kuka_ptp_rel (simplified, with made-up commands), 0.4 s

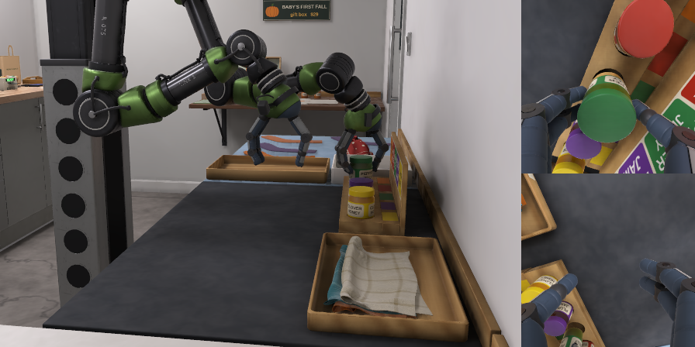R joints -1 -16 135 -9 -80 -168, 402 -234 162, 0 0 -100, -98 22 0, 72, tips 0 -45 145, 12 44 146, -12 44 147. L joints -32 20 84 -31 -78 -129, 577 -20 107, 0 0 -100, 94 33 0, 48, tips 0 33 145, 12 -32 147, -12 -32 147. Torso joints 682. Base. Camera 543 -1452 399, -14 97 -21, 99 15 0

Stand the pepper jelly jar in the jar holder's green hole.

R: GRIP(72.9)
L: PTP_REL {A1 0.02, A2 -0.17, A3 -1.26, A4 -0.16, A5 1.24, A6 0.73}
L: GRIP(33.0)
